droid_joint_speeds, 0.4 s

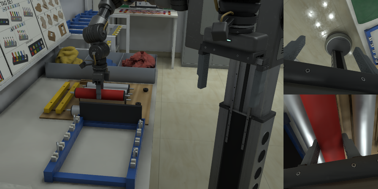R joints 71 85 -113 113 -51 -17 -20, 282 -536 96, 0 0 -100, -73 -68 0, 49. L joints 130 27 -129 90 -72 35 147, 564 286 453, 0 0 -100, 0 -100 0, 110. Torso joints 874. Base. Camera 1097 598 691, -64 -66 -39, -73 68 3

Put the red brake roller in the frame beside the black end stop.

[0.22, -0.26, 0.26, 0.40, -0.58, -0.01, 0.77, 0.64, 0.00, 0.00, 0.00, 0.00, 0.00, 0.00, 0.00, 0.00, 0.000, 0.000, 0.000, 0.000]
